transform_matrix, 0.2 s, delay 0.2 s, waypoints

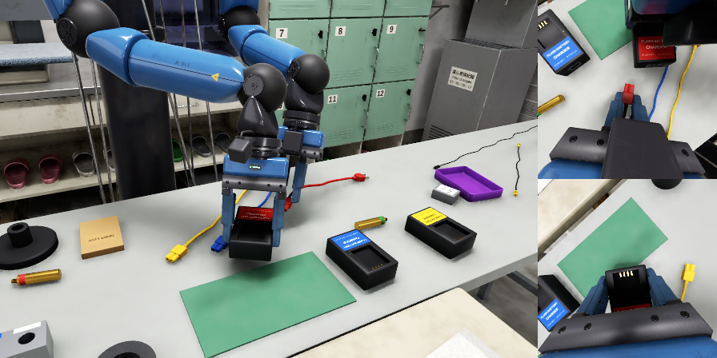R 513 -19 861, 31 -25 -92, -61 -79 1, 65. L 436 107 856, 28 -35 -89, -78 -62 0, 19. Base. Camera 927 -276 1225, -72 50 -48, 55 83 3
right matrix: 0.726 -0.614 0.309 0.513 -0.561 -0.789 -0.250 -0.019 0.397 0.008 -0.918 0.861; gripper: 0.065
left matrix: 0.554 -0.783 0.283 0.436 -0.700 -0.622 -0.351 0.107 0.451 -0.004 -0.893 0.856; gripper: 0.019
base: 0.000 0.000 0.000

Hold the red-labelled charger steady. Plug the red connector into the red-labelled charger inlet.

right matrix: 0.658 -0.693 0.294 0.522 -0.633 -0.721 -0.282 0.014 0.407 -0.001 -0.913 0.861; gripper: 0.055
left matrix: 0.627 -0.705 0.330 0.434 -0.624 -0.709 -0.329 0.103 0.466 0.001 -0.885 0.859; gripper: 0.000
base: 0.000 0.000 0.001
